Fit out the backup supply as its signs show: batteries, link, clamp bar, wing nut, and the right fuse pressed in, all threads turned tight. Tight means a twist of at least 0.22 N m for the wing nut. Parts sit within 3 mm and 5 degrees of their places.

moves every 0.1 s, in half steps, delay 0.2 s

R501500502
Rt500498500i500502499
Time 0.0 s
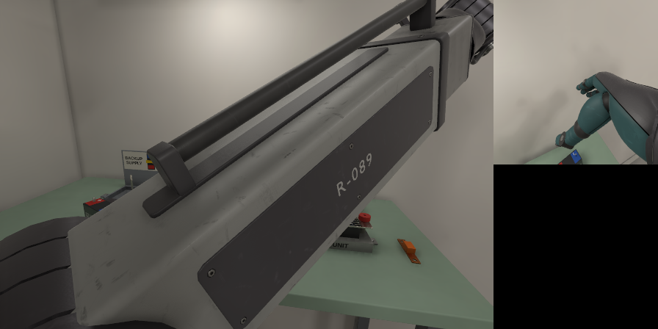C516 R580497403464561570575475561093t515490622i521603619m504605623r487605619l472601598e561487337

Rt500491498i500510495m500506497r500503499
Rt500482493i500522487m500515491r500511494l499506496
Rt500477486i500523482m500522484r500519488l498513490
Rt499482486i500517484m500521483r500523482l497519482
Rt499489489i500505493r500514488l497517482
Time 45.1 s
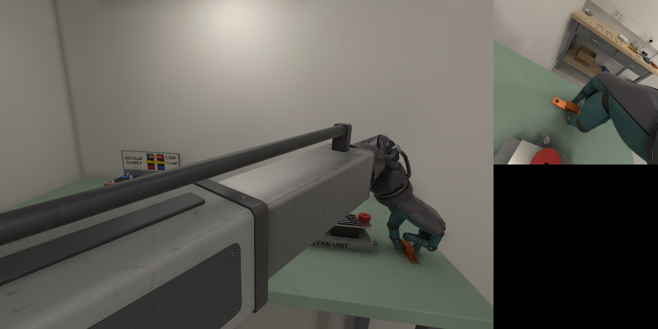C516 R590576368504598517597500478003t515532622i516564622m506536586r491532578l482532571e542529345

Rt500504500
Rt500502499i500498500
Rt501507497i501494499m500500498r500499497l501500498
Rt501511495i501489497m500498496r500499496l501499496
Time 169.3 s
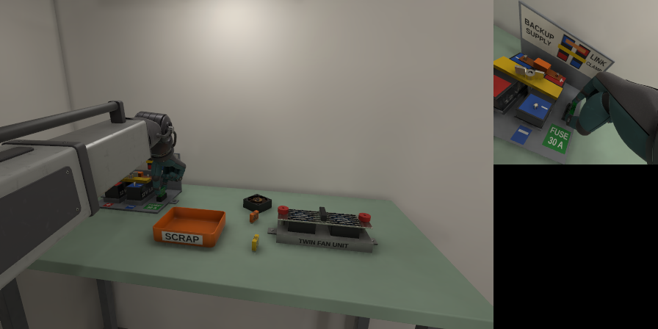C516 R442570426482598503520501598007t515527622i515564622m507533570r492528565l483531556e448524373

R503522501
R501520502
R501516502
hold
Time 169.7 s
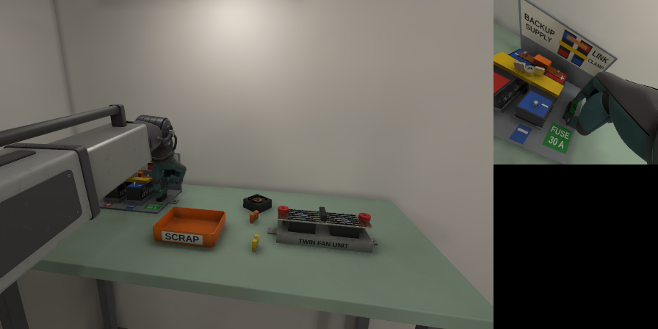C516 R442571426481598503520501598007t515527622i515564622m507533570r492528565l483531556e448526372

hold
R501512502
R501508502
R501504502
R501500502t502524491i504476493
Rt501508498i501492499r500500499
Rt500499500i500501500r500500501l501500500
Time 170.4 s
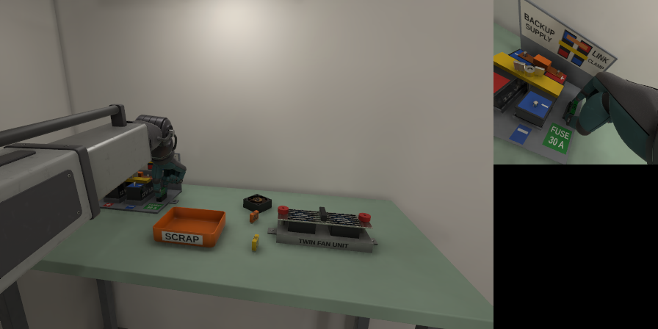C516 R442571426482598502520501598007t515527622i515564622m507533570r492528565l483531556e448525373

Rr499500500l500500499
Ri500501500r500500499l499500500
Rt500500499i500501500r500500499l500500501
Rt500498500i500503500l500500501
Rt501496500i500505500
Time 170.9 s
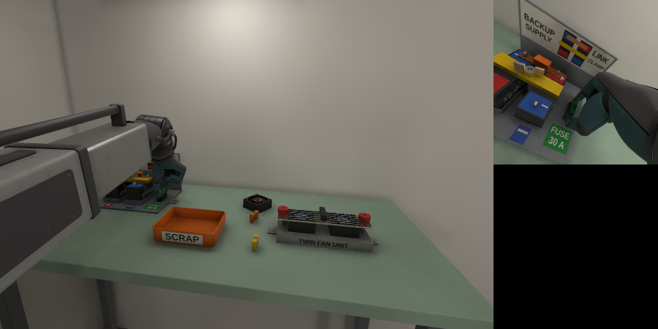C516 R442571426482598502520501598011t515524622i515566623m507533570r492528565l483531556e448525373

hold
Rt500498500m500500503r500500502l500500502
Rm500502506r500501506l500500505
Rt500501500i500501500m499502510l500501510
Rt500501500i500501500m499501505r499502509l500501507
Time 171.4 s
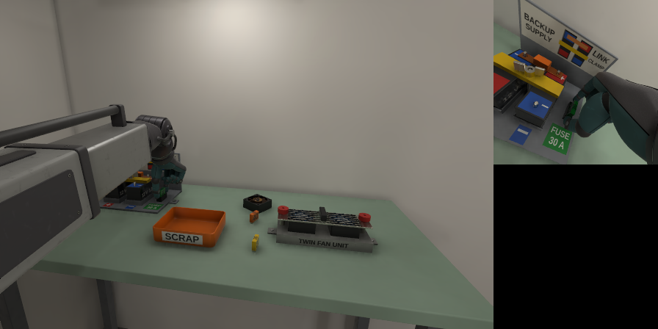C516 R442571427482598502520501598016t516521622i515571623m507533571r492528565l483531556e447525373

Ri500501500m499500507r499502507l500501506
R502496499m500502507
R502486499m500502507r500501503l500501506
R503476501501498497500m500501503
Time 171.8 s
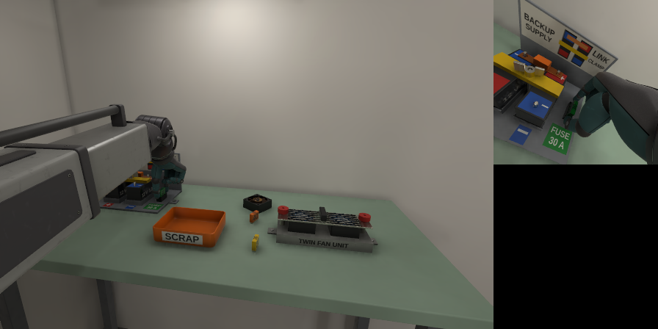C516 R442571427482598502520501598017t516521622i516572623m506534579r491530575l483531565e447525373

R502474508499498491500m500501502l500501502
R502476515498496485500i499501500l500501502
R500484521499496482500
R501494522498496480500
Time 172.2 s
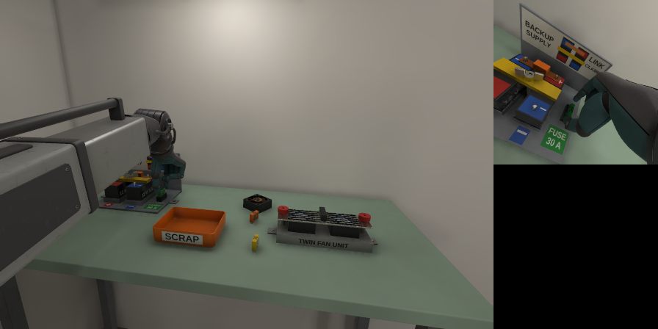C516 R442567427485599502520501598018t516522622i516572623m506535585r491531578l483532569e447522373

R503498521498496485500l500500501
R502500515498496489500
R502500508
hold
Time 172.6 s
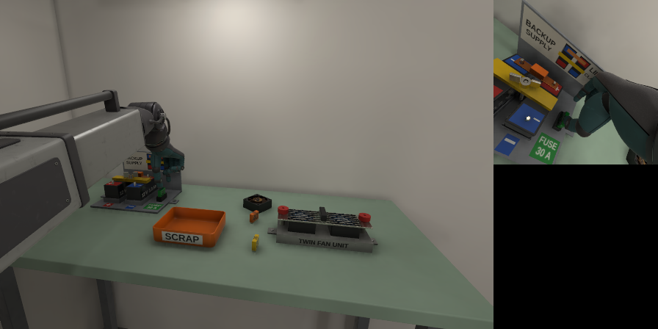C516 R443565431498600501517500599018t516522622i515573623m506536586r491531579l482532570e442519378

hold
hold
R502506499
R502510499
R500512500
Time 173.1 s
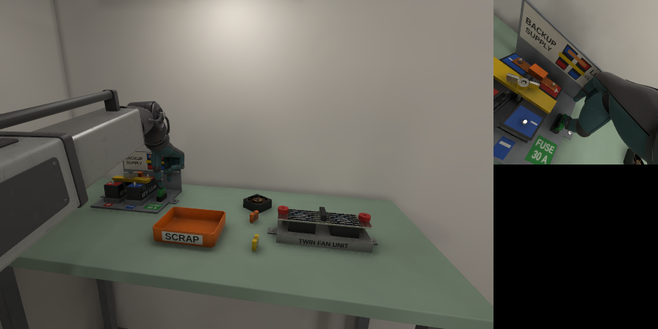C516 R443565432500600500516500599018t516522622i515573623m506536586r491531579l482532570e442519380

R500512500
R501516502t499500501
R503520501
R503524501
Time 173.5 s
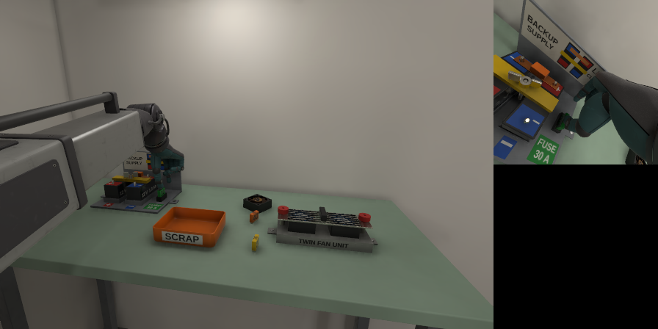C516 R443566432500600500516500599018t516522621i515573623m506536586r491531579l482532570e441520379

R504524502
hold
hold
R502520503t498499502
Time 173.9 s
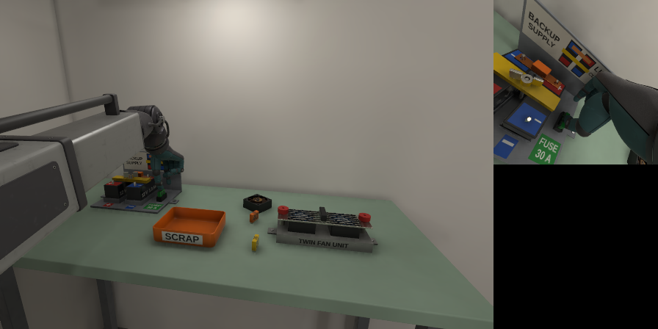C516 R443567432500600499516501599017t516523621i515573623m506536586r491531579l482532570e441521380

Rt498499502
Rt498499502
hold
hold
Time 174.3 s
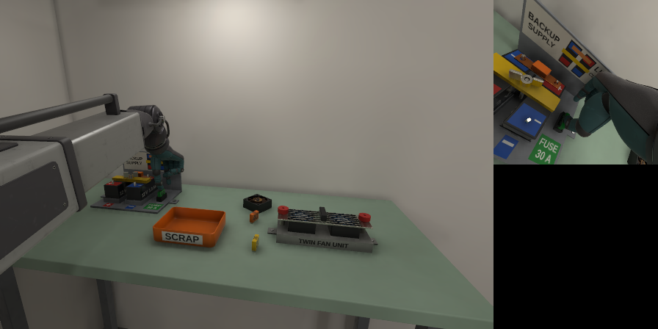C516 R442567432499600499516501599017t515523622i515573623m506536586r491531579l482532570e441521380

R503508501t498498502
R503490501
R500466493509500499500
R494442482516500500500t500499499i500501500
R482438462530500499500t501496499i500505500
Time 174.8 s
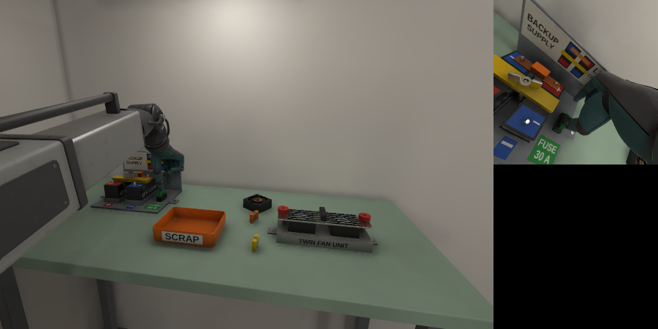C516 R443566432500600500516500599019t514521623i515573623m506536586r491531579l482532570e441520380

R471444443539500500500t501493499i500508500
R463450429531500501500t501490499i500510500
R459452425515500503500t501489499i500511499
R461460433501500502500t500490499i500509499
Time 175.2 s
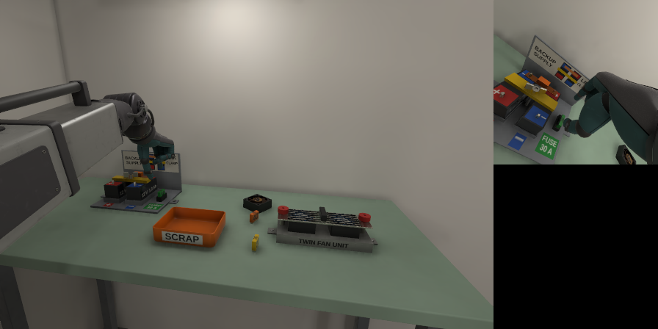C516 R438553423500598522516479596026t514516623i515579623m506536586r491531579l482532570e438515364

R465468444492500502500
R473474453t500497500
R479478464
R486486476
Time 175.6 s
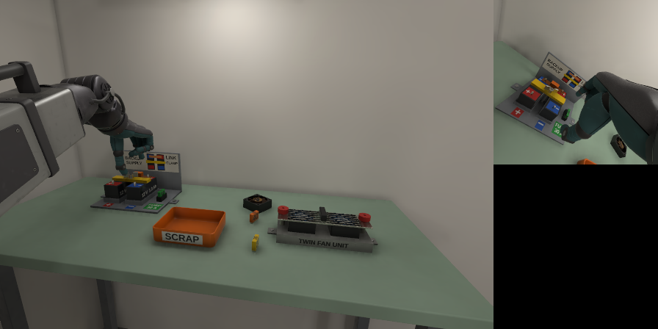C516 R429545409499597523516478596042t515506622i515589622m506536586r491531579l482532570e431510348

R494490485
R499496494
hold
hold
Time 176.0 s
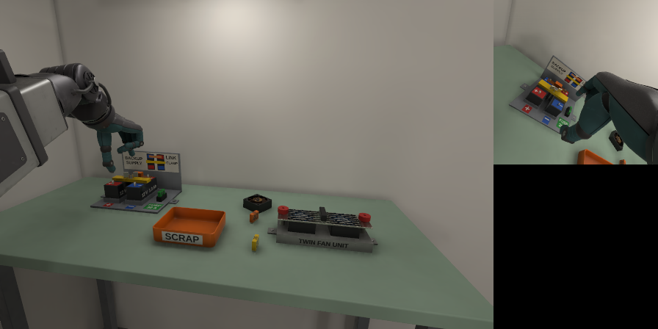C516 R426542404499598522516478596043t515505622i515589622m506536586r491531579l482532570e428507342

hold
hold
hold
hold
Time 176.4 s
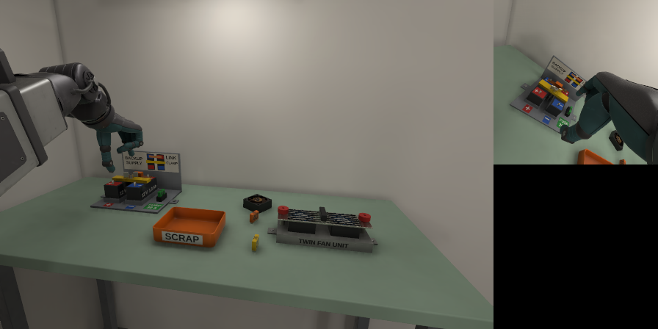C516 R426542404499598522516479596043t515505622i515589622m506536586r491531579l482532570e428506342

hold
hold
hold
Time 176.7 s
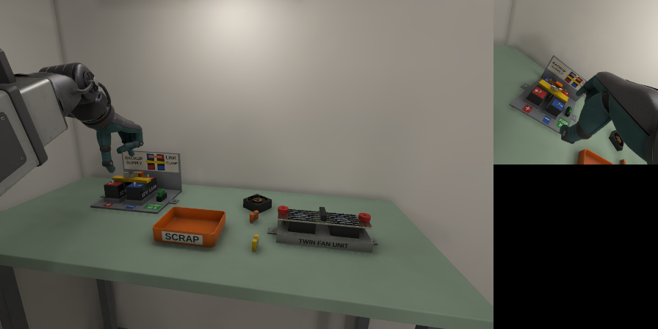C516 R426542404499598522516479596043t515505622i515589622m506536586r491531579l482532570e428506342

hold
hold
hold
hold
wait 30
done
